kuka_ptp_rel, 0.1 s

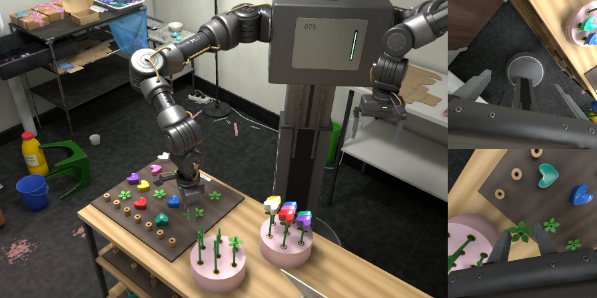R joints 81 50 -107 91 -67 -6 18, 504 -401 101, 0 0 -100, -92 -39 0, 42. L joints 127 14 -121 136 -51 12 -153, 364 130 321, 0 0 -100, 0 -100 0, 110. Torso joints 894. Camera 1430 -232 1043, -80 -6 -60, -7 100 0

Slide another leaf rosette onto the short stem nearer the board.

R: PTP_REL {A1 1.50, A2 -3.65, A3 0.07, A4 -2.39, A5 -1.60, A6 1.68, A7 8.62}
R: GRIP(39.1)
L: PTP_REL {A1 -0.06, A2 0.00, A3 -0.05, A4 -0.05, A5 0.00, A6 -0.04, A7 -0.07}
